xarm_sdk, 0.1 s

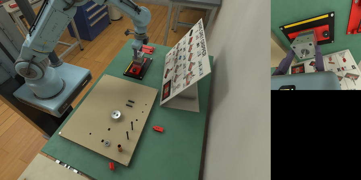R 450 378 83, -1 0 -100, 1 100 0, 61. Base. Camera 712 -303 602, -26 58 -77, 92 38 -2
arm.set_servo_cartesian([450.2, 378.2, 83.0, 180.0, -0.3, 179.2])
arm.set_gripper_position(719)
base.move(0.0, 0.0, 0.0)

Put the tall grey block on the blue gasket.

arm.set_servo_cartesian([454.4, 366.6, 112.0, 180.0, -0.3, 180.7])
base.move(0.0, -0.2, 0.0)
